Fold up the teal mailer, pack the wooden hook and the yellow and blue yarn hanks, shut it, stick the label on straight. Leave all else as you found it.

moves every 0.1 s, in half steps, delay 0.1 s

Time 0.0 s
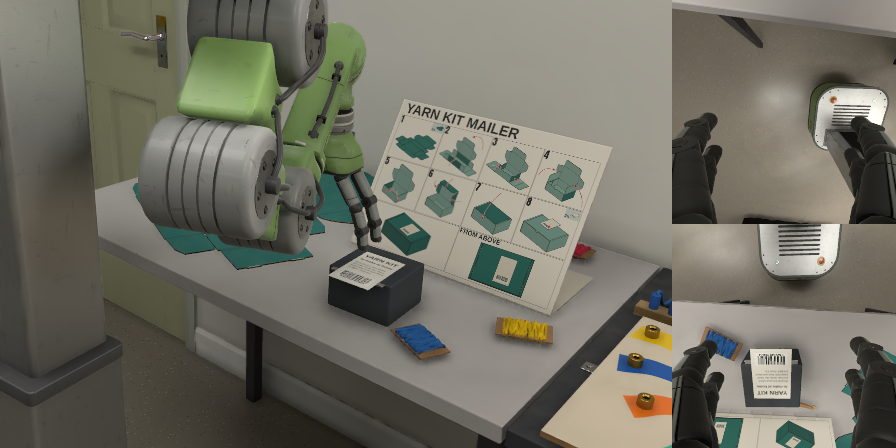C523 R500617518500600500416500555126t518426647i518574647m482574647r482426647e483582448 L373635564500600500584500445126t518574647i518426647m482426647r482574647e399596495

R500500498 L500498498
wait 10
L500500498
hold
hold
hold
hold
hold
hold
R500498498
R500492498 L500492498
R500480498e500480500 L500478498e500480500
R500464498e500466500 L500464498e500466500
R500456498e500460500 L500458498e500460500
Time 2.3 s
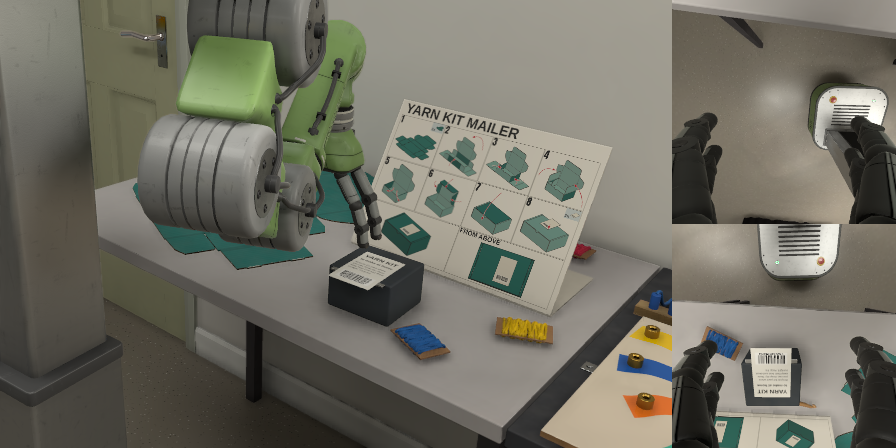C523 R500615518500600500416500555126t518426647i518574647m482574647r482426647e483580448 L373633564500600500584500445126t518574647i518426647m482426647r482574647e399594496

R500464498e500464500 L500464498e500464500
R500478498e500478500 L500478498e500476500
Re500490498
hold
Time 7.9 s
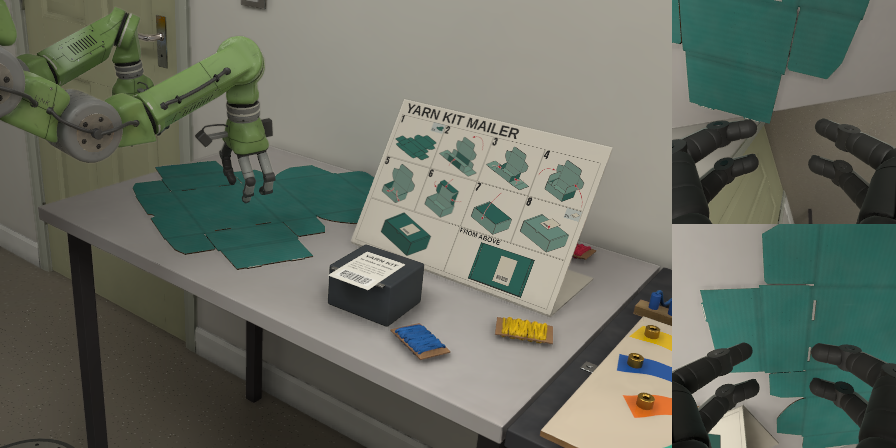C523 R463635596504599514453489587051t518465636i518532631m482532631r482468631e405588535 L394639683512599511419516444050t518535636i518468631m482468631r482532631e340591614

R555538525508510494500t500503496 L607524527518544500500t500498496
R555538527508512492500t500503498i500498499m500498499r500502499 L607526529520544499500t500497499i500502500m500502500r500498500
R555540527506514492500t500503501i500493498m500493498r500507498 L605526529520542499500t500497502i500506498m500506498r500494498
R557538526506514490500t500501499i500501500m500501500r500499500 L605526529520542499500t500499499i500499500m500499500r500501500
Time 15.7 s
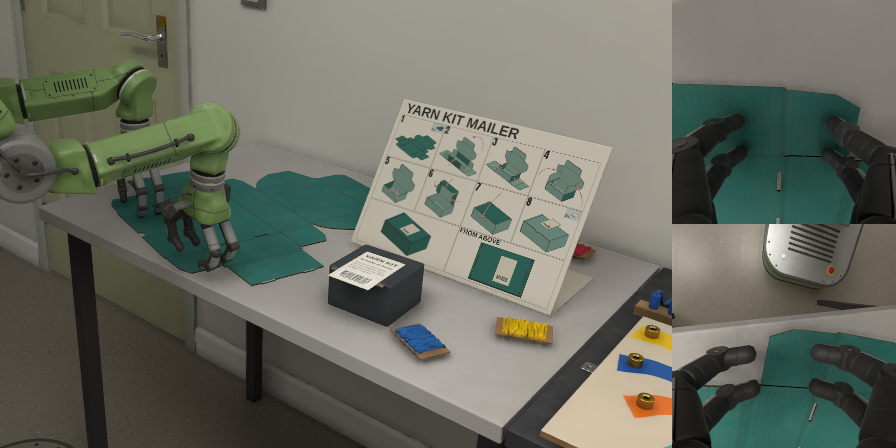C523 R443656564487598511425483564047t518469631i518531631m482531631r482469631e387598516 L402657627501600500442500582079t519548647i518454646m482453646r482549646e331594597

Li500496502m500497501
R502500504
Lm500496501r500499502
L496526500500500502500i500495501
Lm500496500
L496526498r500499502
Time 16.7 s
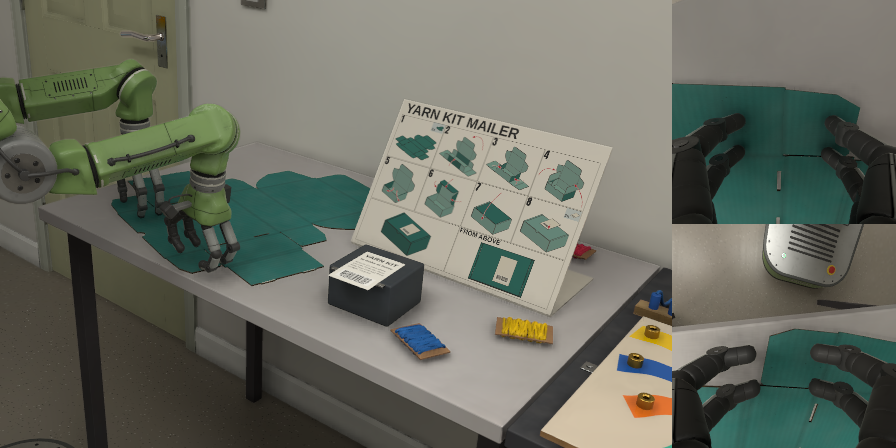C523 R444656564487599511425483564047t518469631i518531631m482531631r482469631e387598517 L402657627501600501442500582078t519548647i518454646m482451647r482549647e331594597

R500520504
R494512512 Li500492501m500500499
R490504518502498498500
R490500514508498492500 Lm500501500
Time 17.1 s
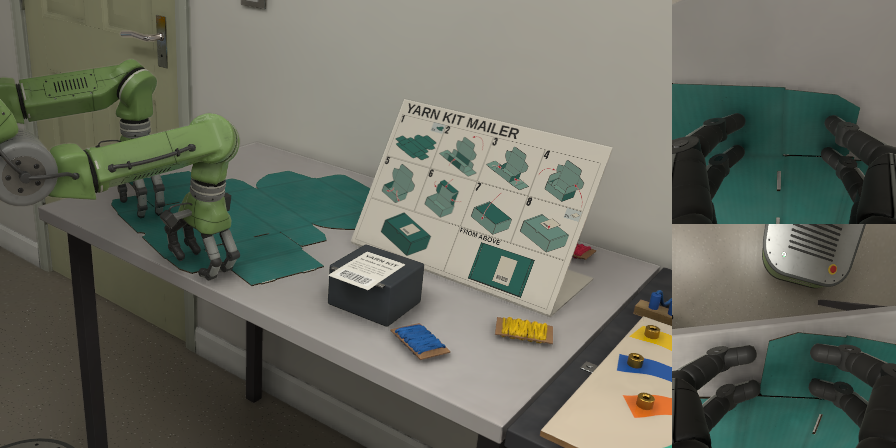C523 R443660565487599511425483564046t518469631i518531631m482531631r482469631e387599517 L402657627501600500442500582078t519548647i518454646m482450647r482548647e331594597

R494498508514500486500 Li500491501m500501500
R496494508517508480500r500505500
R498488510519516473500r500507499 Li500490501m500501500
R498484514515526476500r500508498
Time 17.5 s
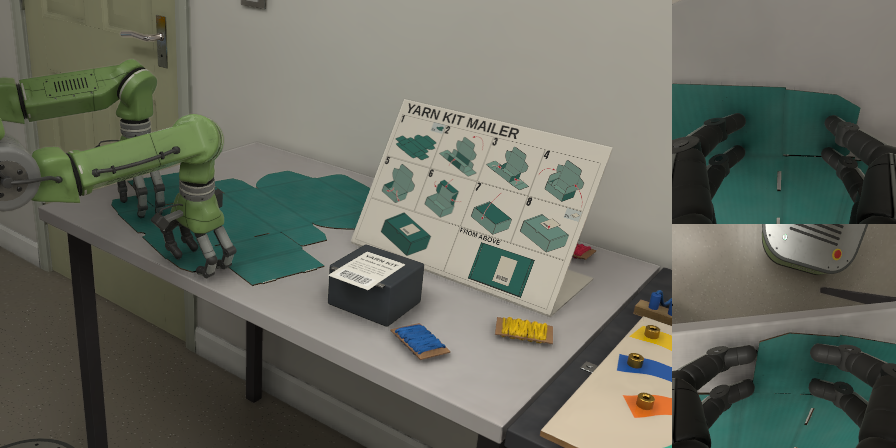C523 R442660567495598517425485564046t518469631i518531631m482531631r482463632e380600512 L402657627501600500442500581078t519548647i518454646m482451646r482549646e331594597

R498480518512534484500r500509498 Li500489501r500497501
R499470524506536494500r500509498
R497458526502534502500t500503499r500506498
R491452534498526508500t500506498r500499500 Li500488501
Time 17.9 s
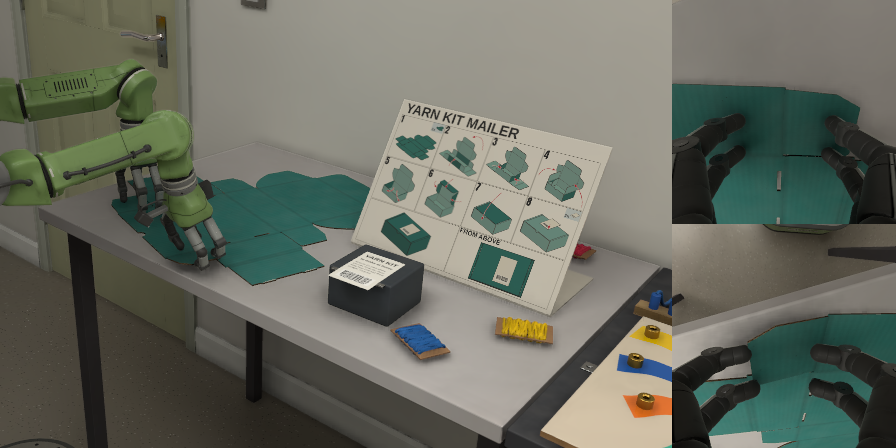C523 R443655569515596525439489579052t518463632i518531631m482531631r482470630e374600506 L402657627501600500442500581078t519548647i518454646m482451646r482549646e331594597

R481456541496516514500t500508498r500497501
R477470543490502518500t500510499 Li500487501
R473488541487490520500t500510499
R467496545486486518500t500510500r500499500 Lr500496501
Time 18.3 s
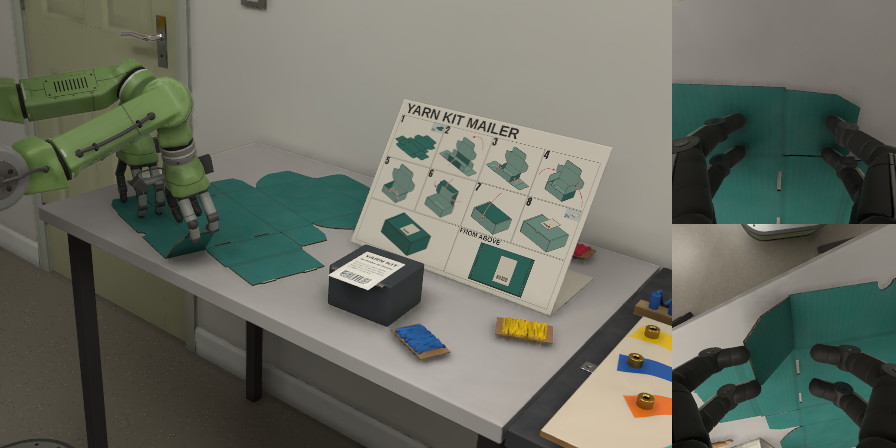C523 R440646575512597521450488586052t518463630i518531631m482531631r482470630e380598511 L402657627501600500442501581078t519548647i518454647m482451646r482549646e332594597

R461502551488486516500t500509501r500497502 Li500486500
R458514557492488512500 L496526498
R458524559t500504502r500491505 Li500486500
R461538553t500502501r500488506 Lr500498502
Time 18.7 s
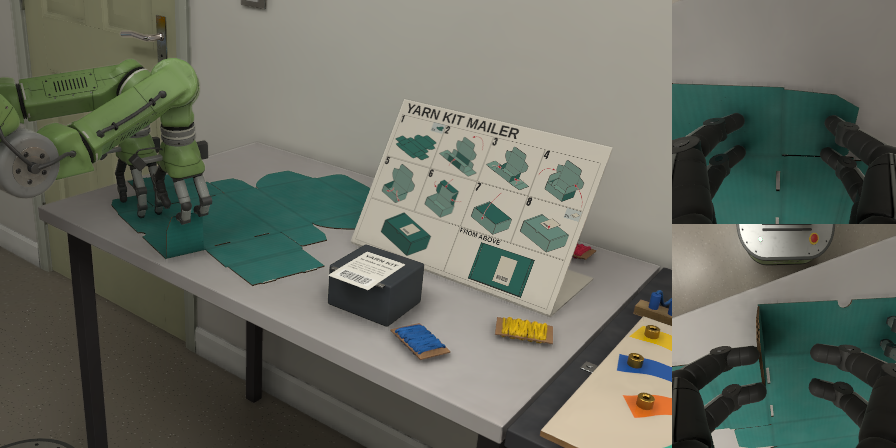C523 R432643585500599511443491581043t518472630i518531631m482531631r482476626e387597519 L402657628501600500442501581079t519548647i518452647m482451646r482547646e331594597

R469546545502500502500t500499501r500494503
R475548535t500498501r500500499 Lr500499502
R483546526t500497500r500502499
R490540518t500497500r500502499
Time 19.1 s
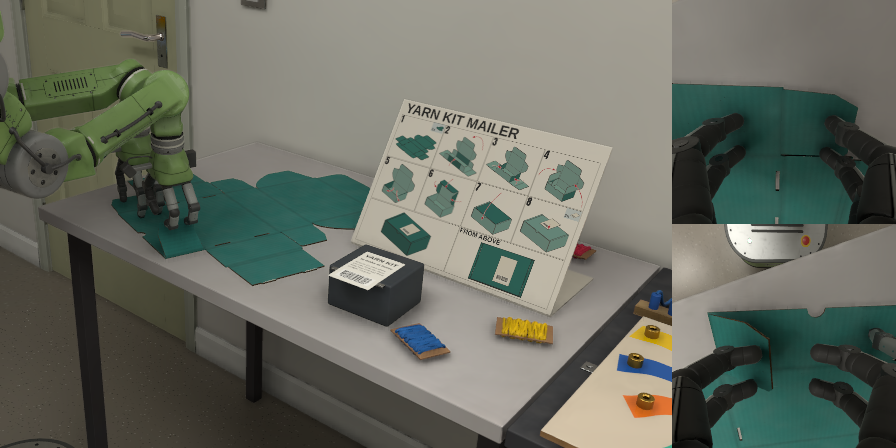C523 R425652595499599511442490581042t518473631i518531631m482531631r482466632e388599522 L402657628501600500442500581080t519548647i518452647m482451646r482547647e331594597

R494534512t500497500 Lr500499501
R498522506t500497500 Li500487499r500500501
R500508502
R504496498502500504500
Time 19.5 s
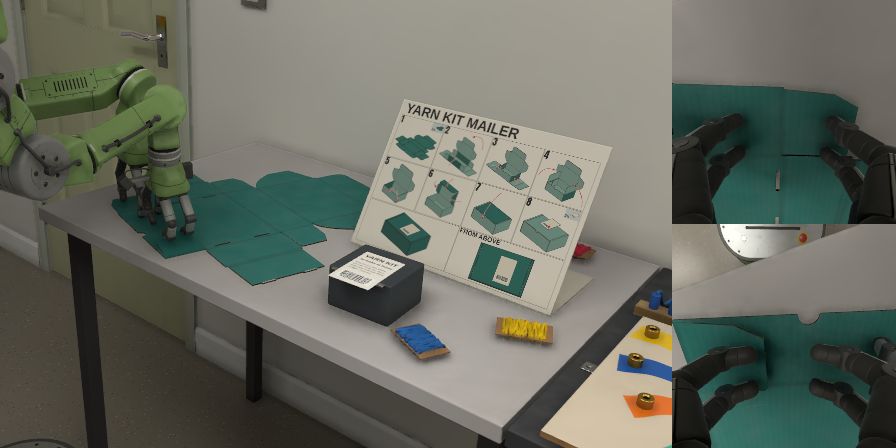C523 R423658597499599511442490581045t518470629i518531631m482531631r482468630e388600523 L402657628501600500442500581080t519548647i518452647m482451646r482547647e331593597

R508482492502500508500t500498502
R518458482504500512500 Li500489500
R525438469504500512500 L496524496i500490500r500500501
R533432459502500508500t500499501 L496512496
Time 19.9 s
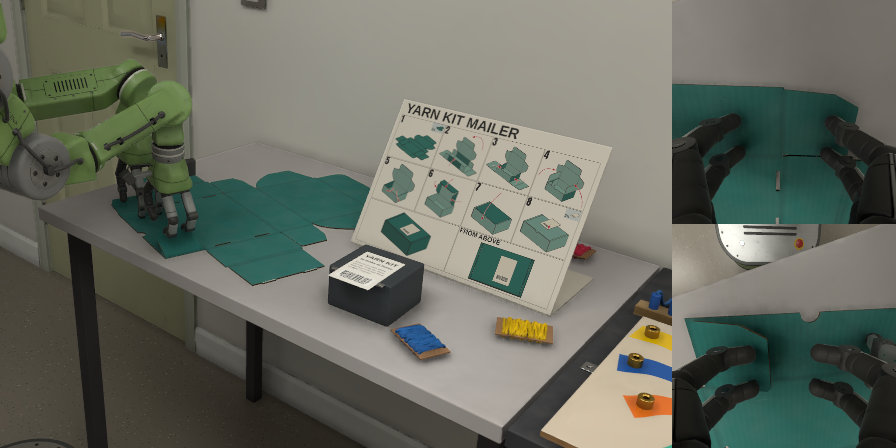C523 R424654595494599513443486581047t518468631i518531631m482531631r482468630e388599522 L402657628501600501442500581082t519548647i518450646m482451646r482547646e331594597

R539438453 L500498498i500491500
R551450457t500501500 L516480510i500495500
R565460464t500501499 L537464525i500506501r500500501
R583482480 L559470542i500510501r500500499
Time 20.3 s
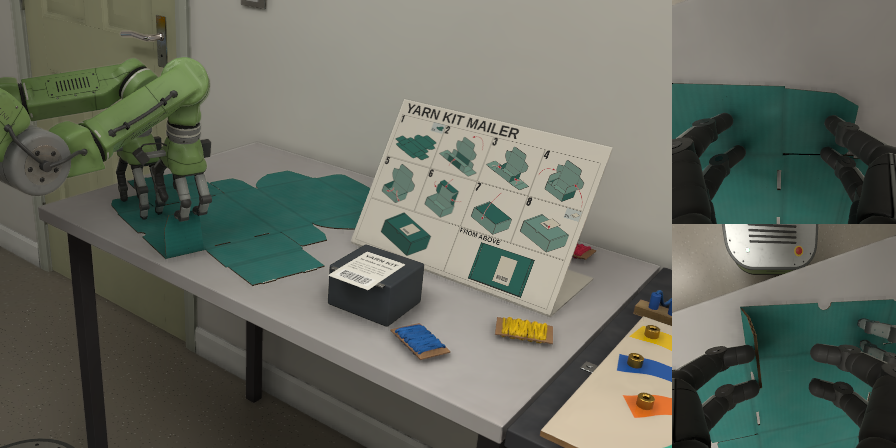C523 R431642588490598515443483581048t518467632i518531631m482531631r482468630e389596521 L402656628500600500442500582090t519548647i518442646m482451646r482548647e333593597

R598502495 L573490554i500509500
R604514505 L582500560
R606516509500498500500e571474540 L586500560e551492527
R604522513500494500500e541482521 L584498560i500501500e589468550
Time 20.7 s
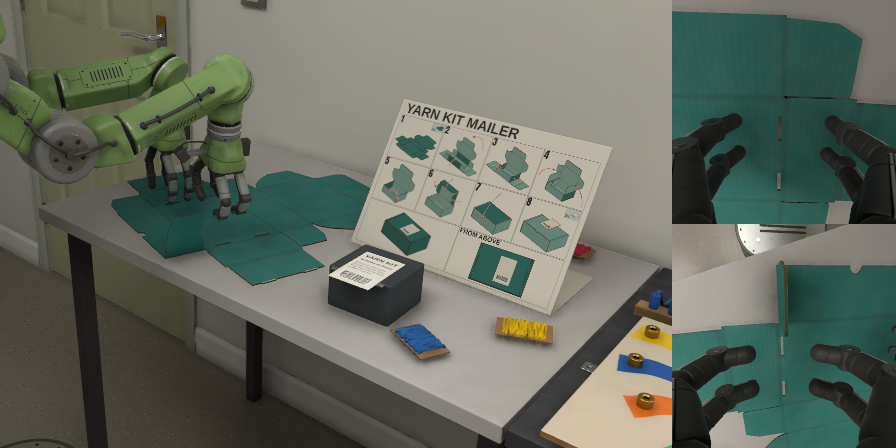C523 R452640585490598514443483581047t518468631i518531631m482531631r482468630e400593528 L418652639500600500442500582081t519548647i518451647m482451646r482547647e349590606

R599526519500488498500e579474544 L582496558
R593536532500482498500 L582494558
R587542540500478498500 L580500558
R581544540500478498500 L573504552
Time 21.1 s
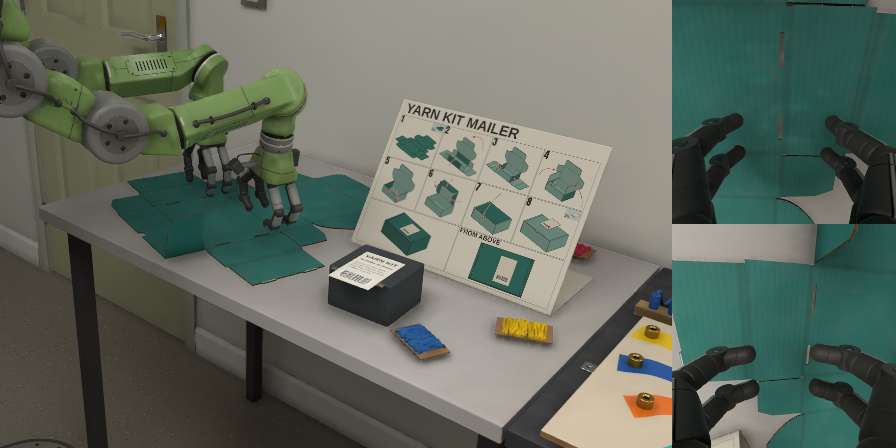C523 R471645588488598513438482577047t518468631i518531631m482531631r482468630e417587537 L433652650499600500442500582080t519548647i518452647m482451646r482548646e367583616

R573542538502480498500 L559510542
R551530529502484496500 L533520523
R528518517502490496500 L508530506
R508506508 L494532496
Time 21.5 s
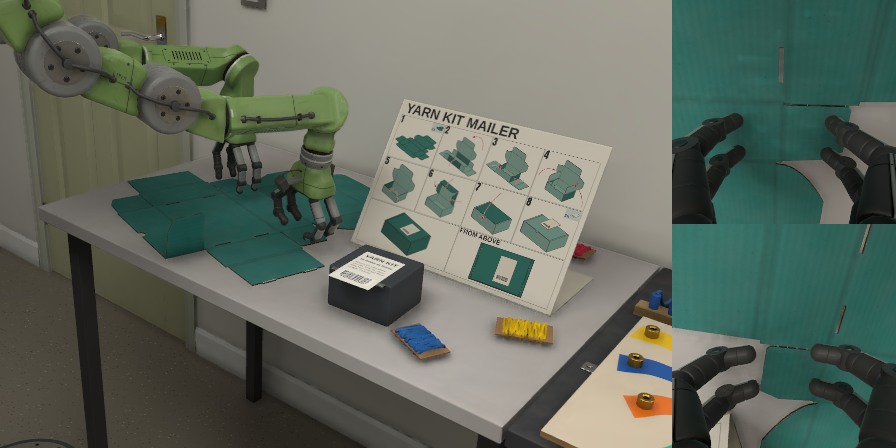C523 R489655596486598511427482566047t518468631i518531631m482531631r482468630e434578547 L449654660499600500442500582080t519548647i518452647m482451646r482548646e382574625

L494524496
L492524496
R500502502
hold
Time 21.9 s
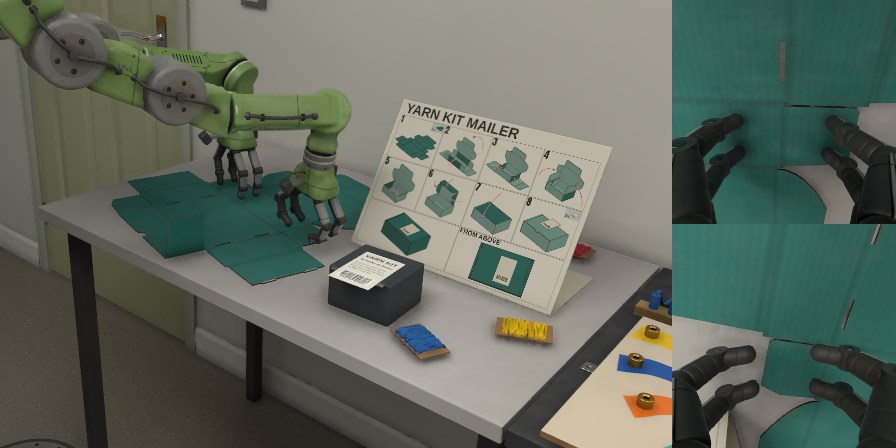C523 R490655597487598511425483564047t518468631i518531631m482531631r482468630e436576549 L449657660501600500442500582080t519548647i518452646m482452646r482548646e383573625

Lr500499501
hold
hold
Lm500501501r500499502
hold
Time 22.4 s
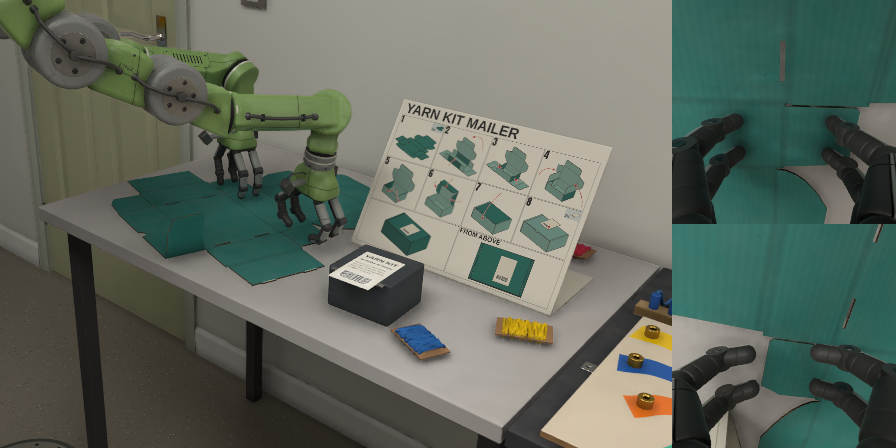C523 R490655597487598512425483564047t518468631i518531631m482531631r482468630e436576549 L449657660501600500442500582080t519548647i518452646m482452646r482549646e383573625

R500502502 Li500500502
hold
hold
Li500499501r500498501
R500506502500498500500
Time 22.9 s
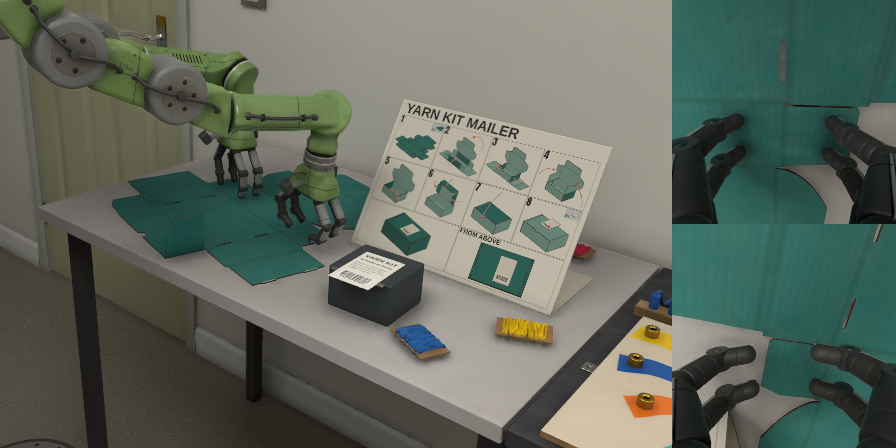C523 R490656597487598512425483564047t518468631i518531631m482531631r482468630e436576549 L449657660501600500442500582079t519548647i518453647m482452647r482549647e383573625

R500518504
R500524504
R500522504
R496516508 Lr500498501
